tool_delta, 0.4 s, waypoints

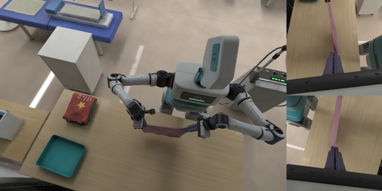R 33 1004 305, 24 97 -3, -11 0 -99, 2. L 291 1006 275, -47 88 6, 11 -1 99, 2. Base. Camera 2100, 2 89 46, 100 -2 0

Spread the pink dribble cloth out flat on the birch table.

R493510526500500500498 L486490524500500500498
